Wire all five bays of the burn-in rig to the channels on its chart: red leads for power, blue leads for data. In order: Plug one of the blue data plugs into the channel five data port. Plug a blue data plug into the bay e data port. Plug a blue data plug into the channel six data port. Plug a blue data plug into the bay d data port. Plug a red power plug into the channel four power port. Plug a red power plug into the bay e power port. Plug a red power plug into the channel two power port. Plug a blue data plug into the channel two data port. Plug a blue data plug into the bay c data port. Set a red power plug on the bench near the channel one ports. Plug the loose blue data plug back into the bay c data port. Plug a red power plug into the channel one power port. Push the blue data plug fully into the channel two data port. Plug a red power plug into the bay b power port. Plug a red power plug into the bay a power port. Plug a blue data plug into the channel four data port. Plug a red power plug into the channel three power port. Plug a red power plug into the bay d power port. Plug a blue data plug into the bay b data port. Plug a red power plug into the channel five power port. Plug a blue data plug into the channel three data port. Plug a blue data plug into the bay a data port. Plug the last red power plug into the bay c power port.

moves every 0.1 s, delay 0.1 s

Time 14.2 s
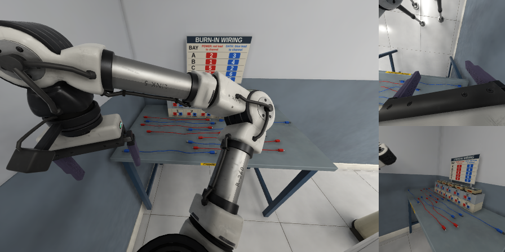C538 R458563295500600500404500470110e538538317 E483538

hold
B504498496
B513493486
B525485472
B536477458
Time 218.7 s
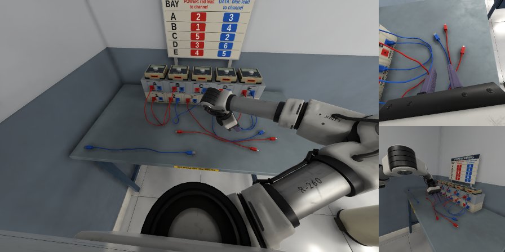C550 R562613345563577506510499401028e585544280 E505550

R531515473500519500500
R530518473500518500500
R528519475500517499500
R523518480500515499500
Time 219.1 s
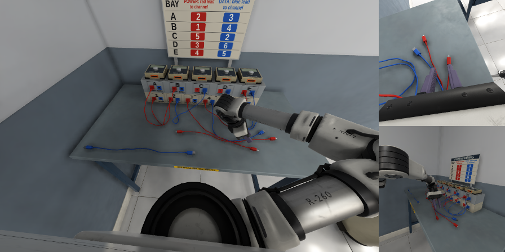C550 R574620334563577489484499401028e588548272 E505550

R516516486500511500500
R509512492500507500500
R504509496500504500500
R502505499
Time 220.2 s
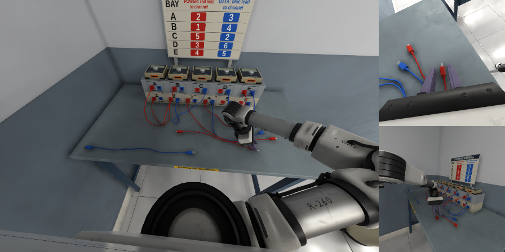C550 R581627328561577479469499405028e591552268 E505550

R501513500e497495507
R500510500e497494506
R499507500e498498505
R500505500
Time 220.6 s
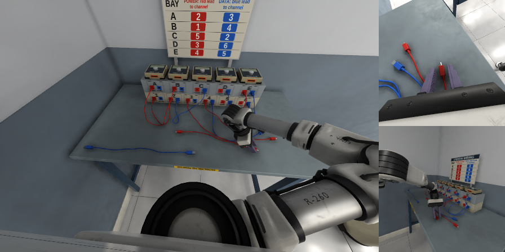C550 R581631328560577478467499406028e590551271 E505550

hold
R500502500500500500472
hold
hold
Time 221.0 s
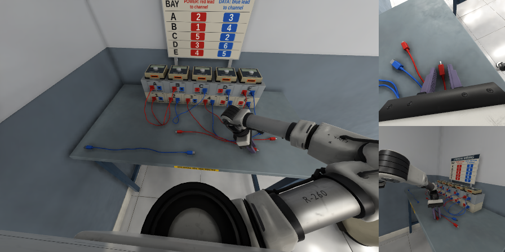C550 R581632328561577478467499406028e590551271 E505550

hold
hold
hold
hold
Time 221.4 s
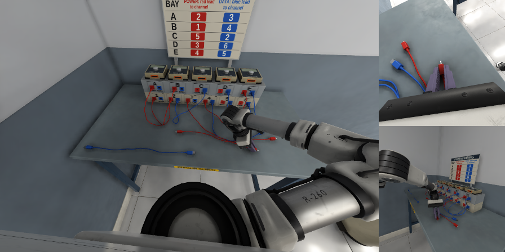C550 R581632328561577478467499406012e590551272 E505550

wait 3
R496493504500499500500
R491484509500496500500
R488475513500491500500
R487473514500486500500
R489475513500483500500
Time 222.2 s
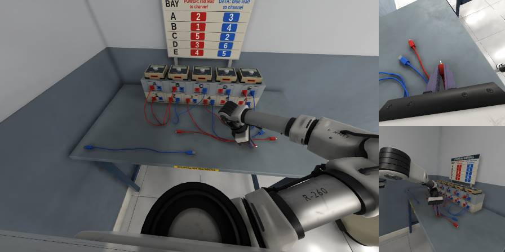C550 R578627331562577482473499404012e588548273 E505550

R492480512500481500500
R494483514500481500500
R493485517500480500500
R490485522500480500500e503506496
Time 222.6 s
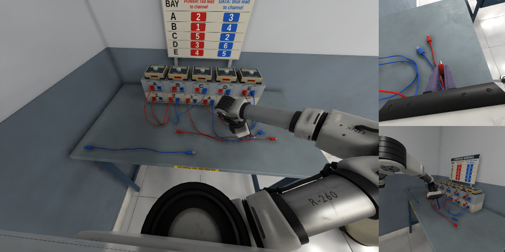C550 R574618337564577499499499400012e587541270 E505550

R488486526500480500500e505513500
R487487529500481500500
R485487532500481500500
R483486535500480500500e499504510
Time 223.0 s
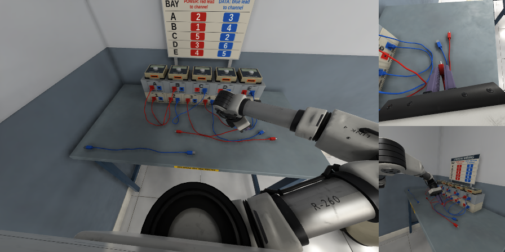C550 R569612347562577516527499404012e587543270 E505550

R482486538501480500500e502515512
R482487539501481500500e502516514
R482488540500481500500e499508515
R482488539500480500500e496501514
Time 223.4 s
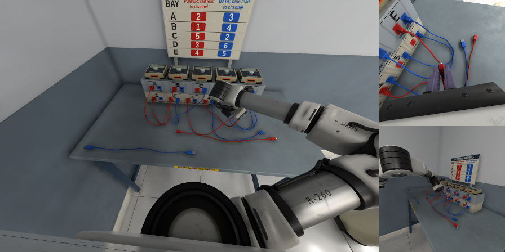C550 R562606363555577533553499415012e587547275 E505550

R483489537501480500500
R484491535501480500500
R485493533500480500500
R486495529500480500500
